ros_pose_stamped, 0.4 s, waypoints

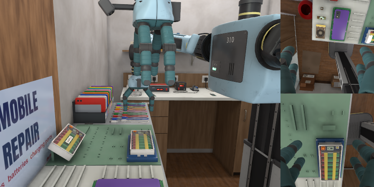R 375 -183 131, 0 0 -100, -100 9 0, 89, tips 18 -53 131, 19 53 131, -19 53 131, -19 -52 131. L 402 250 314, 0 0 -100, 0 -100 0, 112, tips 19 66 131, 19 -66 131, -19 -66 131, -19 66 131. Base. Camera 467 617 351, -12 -97 -20, -99 12 1
right_pose: {position: {x: 0.3752, y: -0.1827, z: 0.1307}, orientation: {x: 0.675, y: -0.737, z: 0.001, w: 0.000}}
right_gripper: {position: 0.0889}
right_thumb: {thumb_x: 0.0184, thumb_y: -0.0525, thumb_z: 0.1310}
right_index: {index_x: 0.0186, index_y: 0.0525, index_z: 0.1310}
right_middle: {middle_x: -0.0186, middle_y: 0.0528, middle_z: 0.1313}
right_ring: {ring_x: -0.0186, ring_y: -0.0525, ring_z: 0.1313}
left_pose: {position: {x: 0.4022, y: 0.2500, z: 0.3144}, orientation: {x: -1.000, y: 0.000, z: 0.001, w: 0.000}}
left_gripper: {position: 0.1117}
left_thumb: {thumb_x: 0.0186, thumb_y: 0.0661, thumb_z: 0.1310}
left_index: {index_x: 0.0186, index_y: -0.0661, index_z: 0.1310}
left_middle: {middle_x: -0.0186, middle_y: -0.0661, middle_z: 0.1310}
left_ring: {ring_x: -0.0186, ring_y: 0.0661, ring_z: 0.1310}
base: {forward: 0.0000, left: 0.0000, turn_left: 0.000}

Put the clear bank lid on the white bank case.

finished: true
